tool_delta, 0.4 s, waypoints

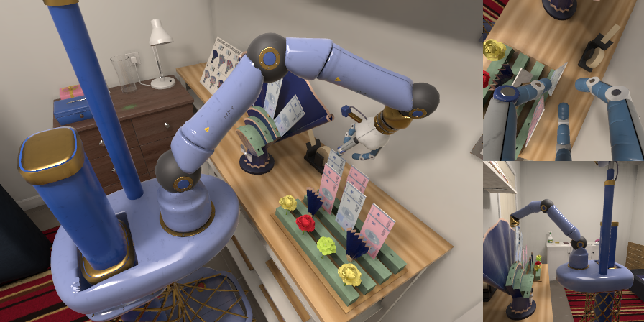R 306 494 618, -24 86 44, 88 0 47, 39, tips 0 -28 146, 24 14 146, -24 14 147. Base. Camera 754, -1 65 76, 100 2 0

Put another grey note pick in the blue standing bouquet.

R483499529500500500485t500509500i493497500m508496500
